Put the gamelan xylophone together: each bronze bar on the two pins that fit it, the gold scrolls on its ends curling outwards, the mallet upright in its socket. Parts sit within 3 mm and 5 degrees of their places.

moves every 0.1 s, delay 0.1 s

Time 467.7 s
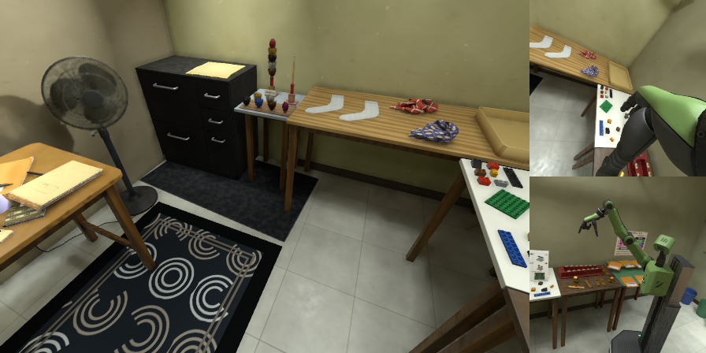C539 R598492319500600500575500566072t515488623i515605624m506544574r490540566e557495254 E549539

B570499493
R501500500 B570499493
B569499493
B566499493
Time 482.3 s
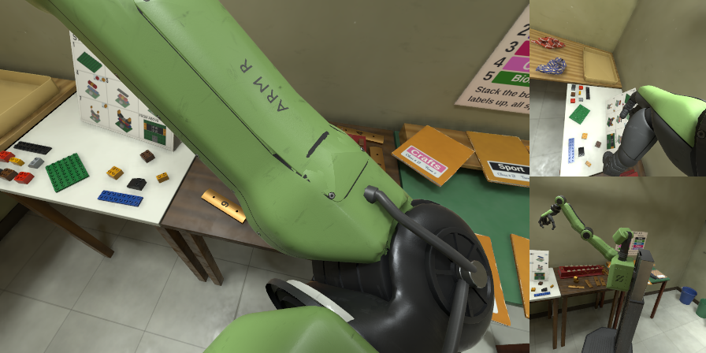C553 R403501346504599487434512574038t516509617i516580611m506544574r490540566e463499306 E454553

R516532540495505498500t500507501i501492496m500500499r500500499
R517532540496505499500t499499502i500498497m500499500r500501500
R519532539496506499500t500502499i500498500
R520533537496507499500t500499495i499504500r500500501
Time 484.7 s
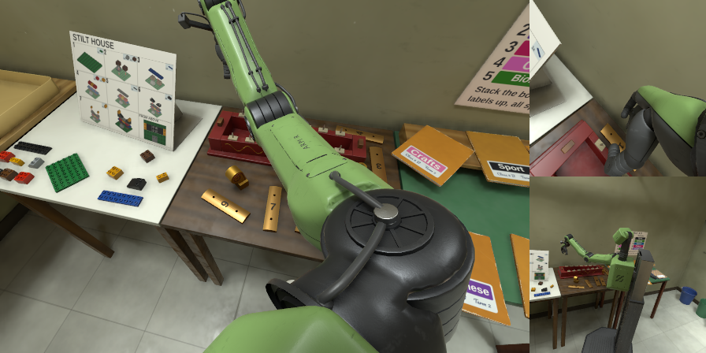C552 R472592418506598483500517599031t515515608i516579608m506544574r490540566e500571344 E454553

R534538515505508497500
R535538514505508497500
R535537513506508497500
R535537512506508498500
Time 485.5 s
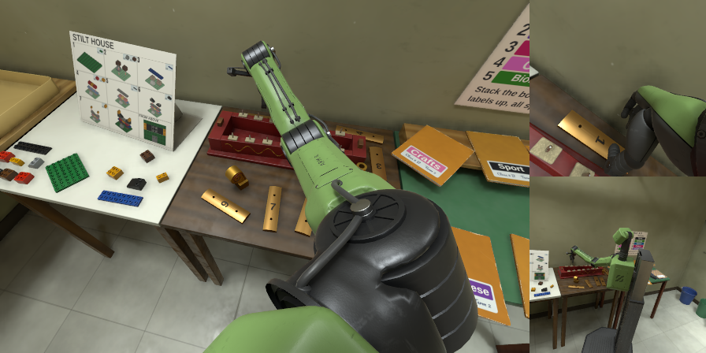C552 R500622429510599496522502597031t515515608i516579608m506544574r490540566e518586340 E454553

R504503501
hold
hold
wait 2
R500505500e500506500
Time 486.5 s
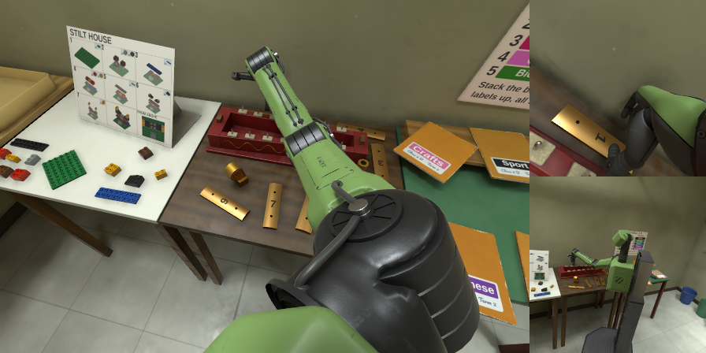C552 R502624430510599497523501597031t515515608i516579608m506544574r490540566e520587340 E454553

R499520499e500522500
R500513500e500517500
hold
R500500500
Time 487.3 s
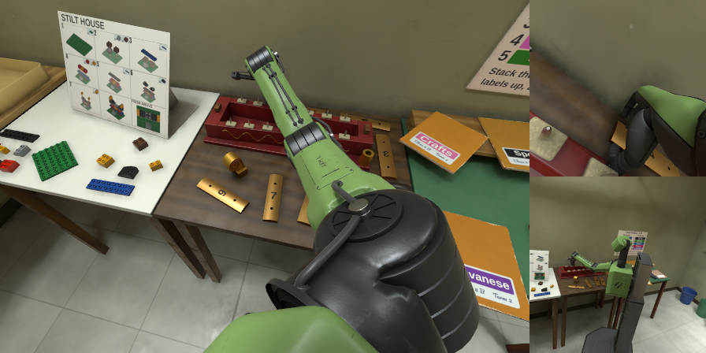C552 R502624430510599497523501597031t515515608i516579608m506544574r490540566e520587340 E454553

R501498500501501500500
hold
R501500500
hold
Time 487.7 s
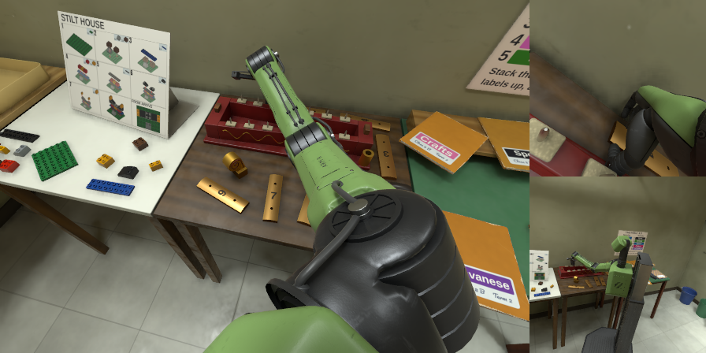C552 R502624430510599498524500597031t515515608i516579608m506544574r490540566e521587340 E454553

hold
hold
R500495500e499494500
R499487500e499486500
R499479500e500480500
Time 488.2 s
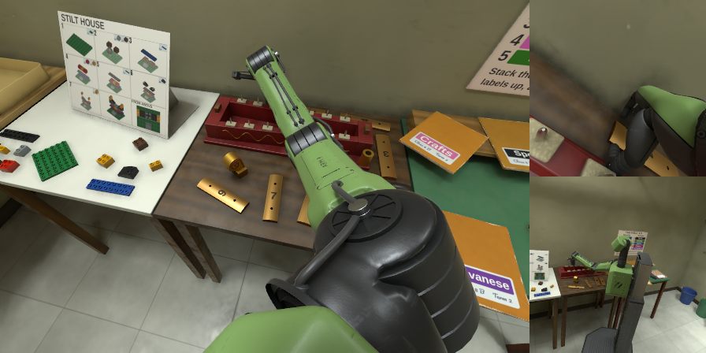C553 R503624430510599497524500597031t515515608i516579608m506544574r490540566e521587340 E454553

R500474499e500478501
R500474499e500477501
R500476500e500477500
R500481500e499479500
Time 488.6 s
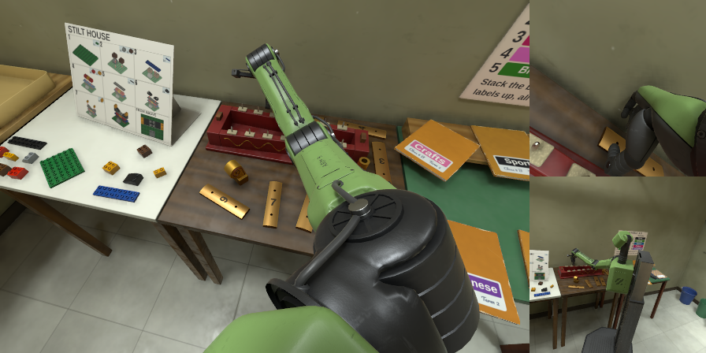C552 R502622430510599498524500597031t515515608i516579608m506544574r490540566e521587340 E454553

R500489500e499484499
hold
hold
hold
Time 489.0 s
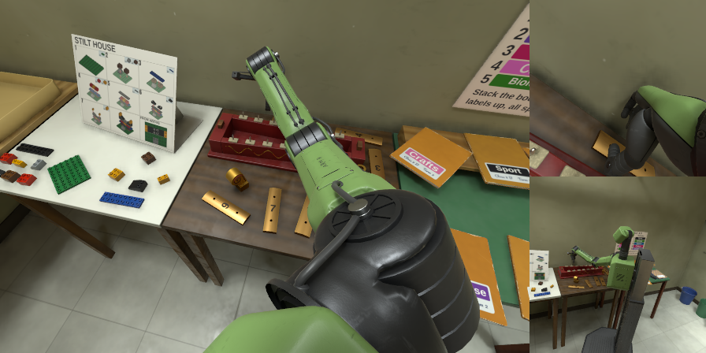C552 R502624430510599498524500597031t515515608i516579608m506544574r490540566e521587340 E454553

hold
R500498500500500500500
B496500496
B484500484
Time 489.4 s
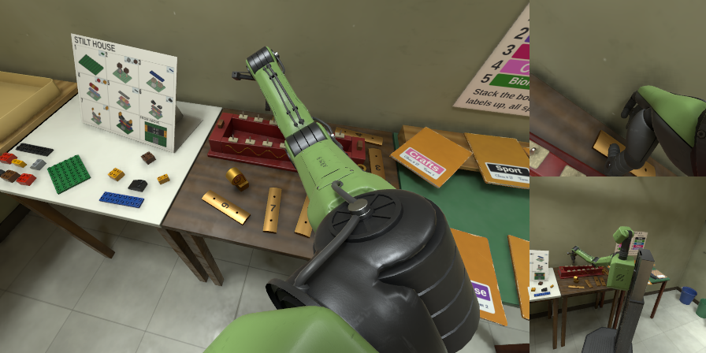C552 R502624430510599498524500597031t515515608i516579608m506544574r490540566e521587340 E454553

B472501472
B467501467
R503497498 B474501475
hold
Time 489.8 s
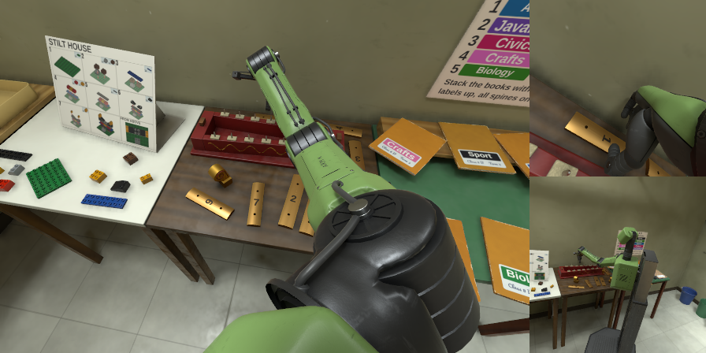C552 R503624430510599497524500597031t515515608i516579608m506544574r490540566e520587340 E454553

R494503502
hold
hold
hold
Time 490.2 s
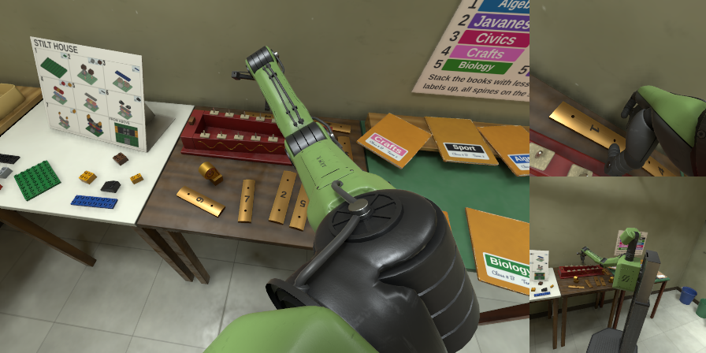C553 R502624430510599497524500597031t515515608i516579608m506544574r490540566e522587339 E454553

hold
hold
hold
hold
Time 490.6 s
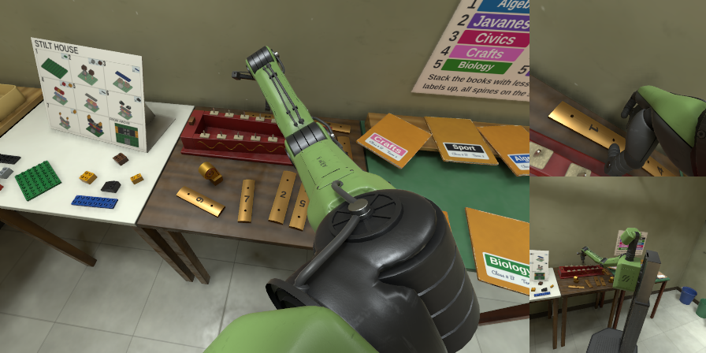C552 R502624430510599497524500597031t515515608i516579608m506544574r490540566e521587340 E454553

R497489495499500500500
R494482493498499499500
R491487500499496499500
R491499508500493499500
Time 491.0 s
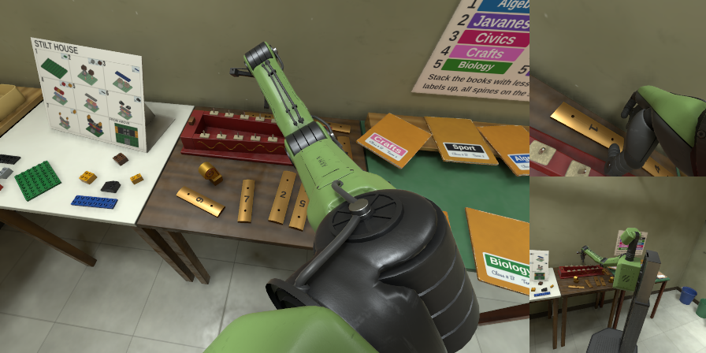C552 R501620429511599496524501597031t515515608i516579608m506544574r490540566e520587340 E454553

R495507514501494500500
R501510515501496501500
R502507509
R501502503
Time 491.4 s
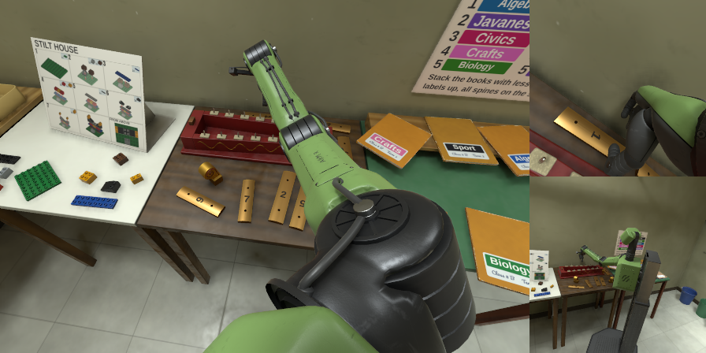C552 R499622434511599497516501599031t515515608i516579608m506544574r490540566e517583342 E454553

R500500500501500500500
hold
hold
hold
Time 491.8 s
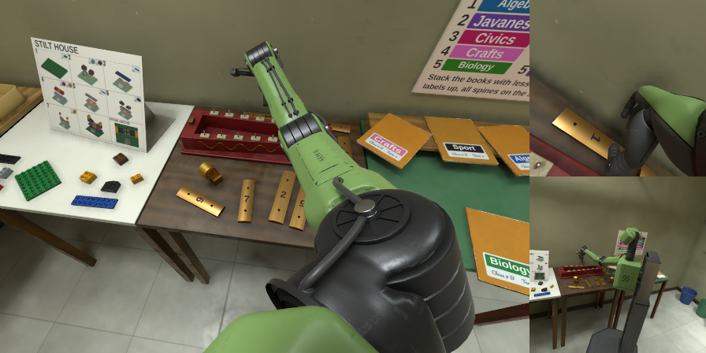C552 R499623434511599498515500599031t515515608i516579608m506544574r490540566e517583342 E454553

R500504500e500505500
R500512500e500513500
R500521500e500520500
R500526500e500523499
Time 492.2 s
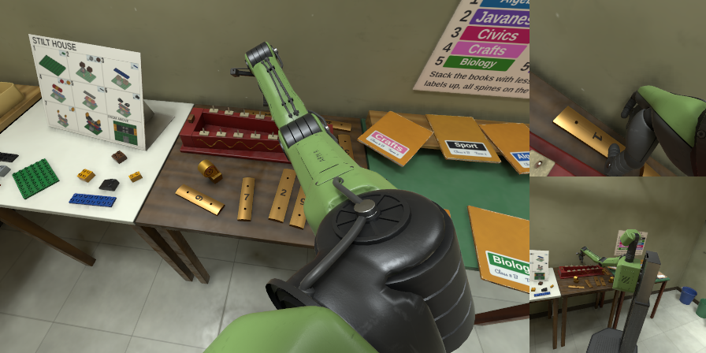C552 R500623435511599498515500599031t515515608i516579608m506544574r490540566e517582342 E454553

R500526500e500523499
R500523500e500522500
R499520500e500522500
R499515500e500521501
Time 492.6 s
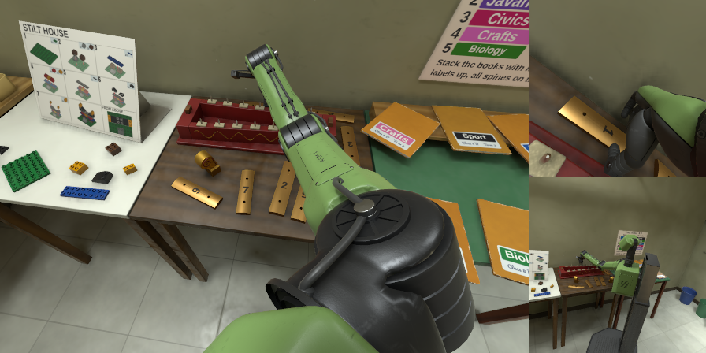C552 R500624434511599498515500599031t515515608i516579608m506544574r490540566e517582342 E454553

R500507500
hold
hold
hold
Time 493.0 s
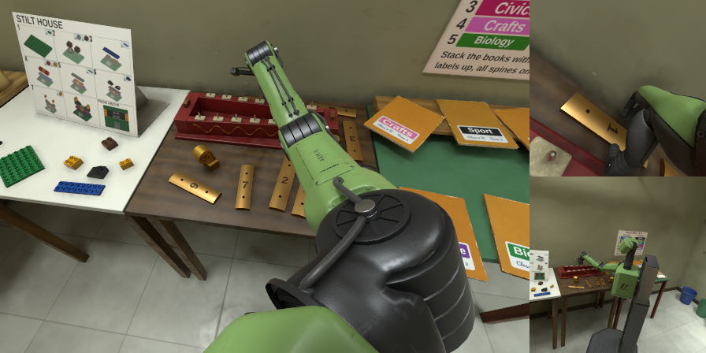C552 R500622435511599499515500599031t515515608i516579608m506544574r490540566e517583342 E454553

hold
R499501495
R499500491500500499500
R498499489501500498500
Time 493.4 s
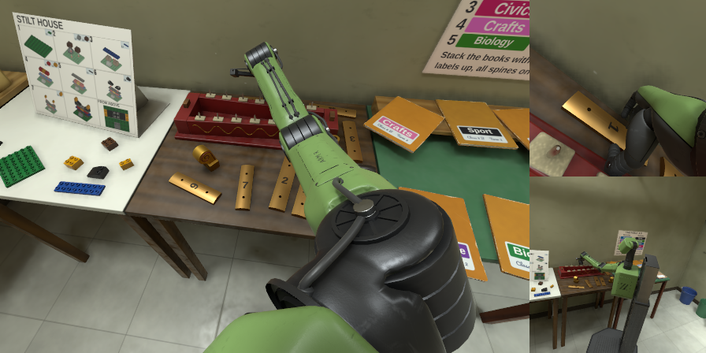C552 R499623433511599498516500599031t515515608i516579608m506544574r490540566e517584342 E454553

R498499488
R498501487500501499500
R498502487t500494500
R498502487500500499500
